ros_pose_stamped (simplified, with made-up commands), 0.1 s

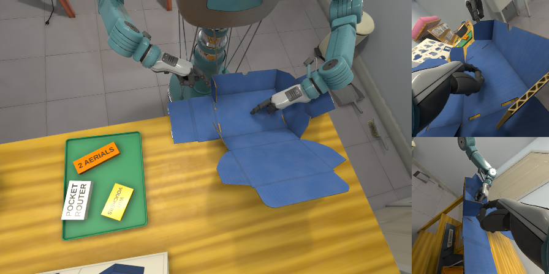R 378 -207 879, 30 28 -91, 35 86 38, 0, tips 33 78 95, 29 110 121, 6 41 64. L 480 65 826, 1 -7 -100, -16 98 -7, 0, tips 33 -78 95, 29 -110 122, 6 -40 64. Base. Camera 719 -303 1449, -28 19 -94, 23 97 12
right_pose: {position: {x: 0.3781, y: -0.2066, z: 0.8792}, orientation: {x: 0.203, y: 0.956, z: 0.172, w: 0.121}}
right_gripper: {position: 0.0000}
right_thumb: {thumb_x: 0.0326, thumb_y: 0.0777, thumb_z: 0.0947}
right_index: {index_x: 0.0291, index_y: 0.1101, index_z: 0.1210}
right_middle: {middle_x: 0.0057, middle_y: 0.0405, middle_z: 0.0639}
left_pose: {position: {x: 0.4796, y: 0.0654, z: 0.8257}, orientation: {x: -0.082, y: 0.996, z: -0.037, w: 0.003}}
left_gripper: {position: 0.0000}
left_thumb: {thumb_x: 0.0331, thumb_y: -0.0780, thumb_z: 0.0947}
left_index: {index_x: 0.0291, index_y: -0.1098, index_z: 0.1217}
left_middle: {middle_x: 0.0056, middle_y: -0.0399, middle_z: 0.0638}
base: {forward: 0.0000, left: 0.0000, turn_left: 0.000}

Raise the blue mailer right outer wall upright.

right_pose: {position: {x: 0.3592, y: -0.2307, z: 0.8554}, orientation: {x: 0.249, y: 0.930, z: 0.221, w: 0.154}}
right_thumb: {thumb_x: 0.0325, thumb_y: 0.0776, thumb_z: 0.0950}
right_index: {index_x: 0.0292, index_y: 0.1104, index_z: 0.1211}
right_middle: {middle_x: 0.0056, middle_y: 0.0406, middle_z: 0.0638}
left_pose: {position: {x: 0.4787, y: 0.0679, z: 0.8174}, orientation: {x: -0.084, y: 0.996, z: -0.017, w: 0.002}}
left_thumb: {thumb_x: 0.0331, thumb_y: -0.0784, thumb_z: 0.0950}
left_index: {index_x: 0.0268, index_y: -0.1020, index_z: 0.1239}
left_middle: {middle_x: 0.0057, middle_y: -0.0403, middle_z: 0.0636}
base: {forward: 0.0000, left: -0.0001, turn_left: 0.000}
